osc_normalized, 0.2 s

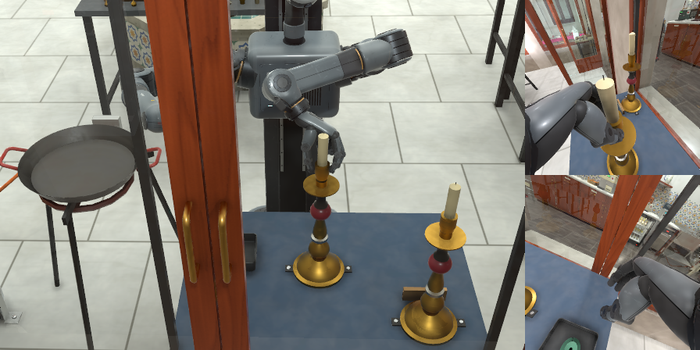R 654 -228 265, 3 25 -97, 100 -9 1, 40, tips 17 18 124, 26 75 125, 6 75 125, -13 41 67. L 630 53 355, 47 -2 -88, -4 -100 0, 32, tips 17 -22 124, 26 -71 125, 6 -71 125, -13 -40 66. Base. Camera 1890 -47 1314, -79 -3 -61, -1 100 -3

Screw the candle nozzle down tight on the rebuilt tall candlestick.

[0.000, 0.000, 0.000, 0.000, 0.000, 0.000, 0.16, 0.000, 0.000, 0.000, 0.000, 0.000, 0.000, 0.000, 0.000, 0.000, 0.000, 0.000, 0.000, 0.005, 0.002, -0.001, 0.001, 0.001, -0.247, 0.68, 0.009, -0.071, -0.024, 0.001, 0.016, -0.011, 0.000, 0.018, -0.017, 0.001, 0.001, -0.008, 0.000, 0.000, 0.000]
